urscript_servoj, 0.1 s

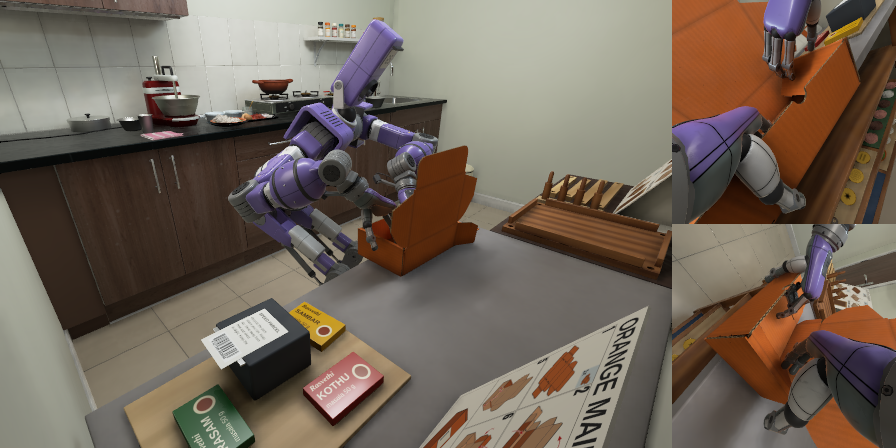R joints 0 60 60 120 85 -74 -68, 419 -475 835, 44 -42 -80, 54 83 -14, 66, tips 14 6 125, 21 87 125, 4 87 125, -12 88 122. L joints 116 -7 -91 92 43 -58 52, 440 -287 768, 9 -15 -98, -53 83 -18, 49, tips 15 -3 124, 15 -91 125, 6 -44 74, -10 -40 66. Torso joints 235. Base. Camera 585 -1213 1238, -34 84 -43, 93 37 0
servoj([0.0055, 1.0394, 1.0551, 2.1005, 1.4776, -1.2898, -1.1792]) # right
rq_move(80) # right
set_thumb([0.014, 0.006, 0.125]) # right
set_index([0.021, 0.087, 0.125]) # right
set_middle([0.004, 0.087, 0.125]) # right
set_ring([-0.012, 0.088, 0.122]) # right
servoj([2.0239, -0.1234, -1.5816, 1.6134, 0.7551, -1.0106, 0.9053]) # left
rq_move(125) # left
set_thumb([0.015, -0.003, 0.124]) # left
set_index([0.015, -0.091, 0.125]) # left
set_middle([0.006, -0.044, 0.074]) # left
set_ring([-0.010, -0.040, 0.066]) # left
set_torso([0.235])
set_base([0.000, 0.000, 0.0000])

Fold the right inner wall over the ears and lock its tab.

servoj([0.0091, 1.0304, 1.0503, 2.0951, 1.4849, -1.2792, -1.2000]) # right
rq_move(92) # right
set_thumb([0.015, 0.009, 0.125]) # right
set_index([0.021, 0.085, 0.125]) # right
set_middle([0.004, 0.083, 0.125]) # right
set_ring([-0.012, 0.084, 0.122]) # right
servoj([2.0230, -0.1426, -1.5975, 1.5760, 0.8108, -1.0193, 0.8700]) # left
rq_move(164) # left
set_index([0.018, -0.069, 0.125]) # left
set_base([0.000, 0.000, -0.0002])
